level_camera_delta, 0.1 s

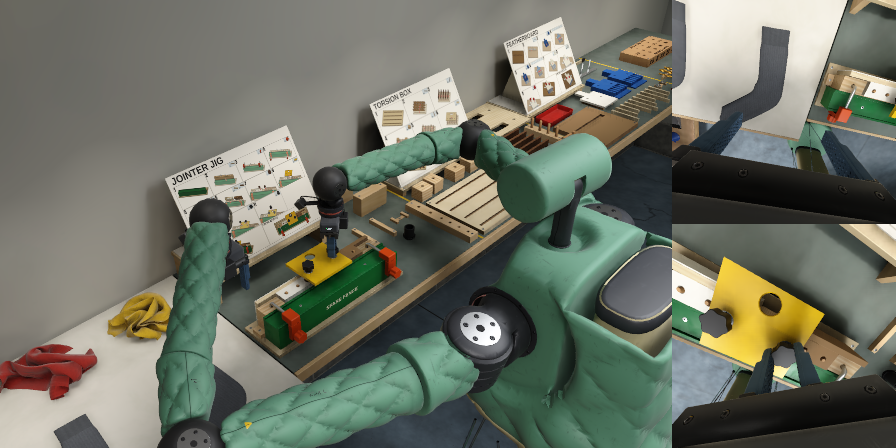R -42 1116 1467, 0 100 0, 9 0 100, 28. L -278 991 1137, 0 100 0, 72 0 70, 110. Base. Camera 1264, -2 58 82, 100 3 0

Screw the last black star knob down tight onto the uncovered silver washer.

R502500501499555499486 L500500500500500500500 B500500500
